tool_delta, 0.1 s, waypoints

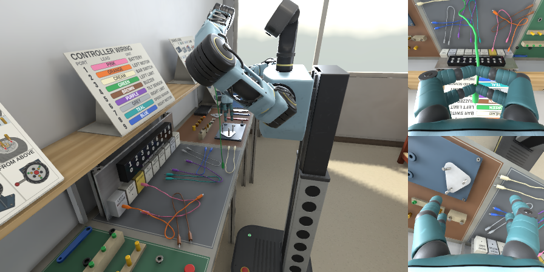R 118 482 1265, 0 100 0, 12 0 -99, 112, tips 19 -66 131, 19 66 131, -19 66 131, -19 -66 131. L -11 178 858, -33 94 11, -29 1 -96, 0, tips 19 5 108, 19 -6 107, -19 -7 109, -19 7 109. Base. Camera 660, -2 44 90, 100 4 0

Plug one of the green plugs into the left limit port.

R499500500500500501500t500500500i500500500m500500500r500500500 L510549515499501500500t500491492i500513488m500515487r500485487 B500500500
